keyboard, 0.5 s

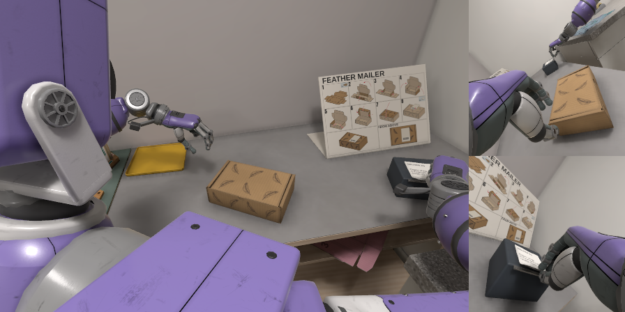R 498 461 494, 37 81 47, 50 -59 63, 0, tips 15 39 122, 23 52 124, 7 55 124, -10 43 56. L -137 405 640, 34 94 -3, -94 34 7, 37, tips 15 -21 124, 24 -72 125, 6 -72 125, -10 -41 66. Base. Camera 558, -4 57 82, 100 7 0

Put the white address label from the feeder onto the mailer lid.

R> a20 r68 s25 thumb -1 1 0 index -1 -2 0 middle 0 1 1
